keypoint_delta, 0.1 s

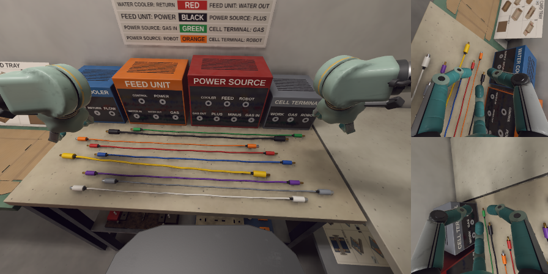R 391 313 397, 58 69 43, -55 72 -42, 34, tips 0 -25 147, 21 12 147, -21 12 147. L -390 317 367, -57 70 43, -56 -72 42, 34, tips 0 25 147, 22 -13 147, -22 -13 147. Base. Head 0 45. Camera 528, 0 71 71, 100 0 0

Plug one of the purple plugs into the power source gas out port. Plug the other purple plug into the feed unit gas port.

R504501500499501500499501500t500500500i500500500m500500500 L504499500497496502501503499t500500500i500501500m500501500 B500494473
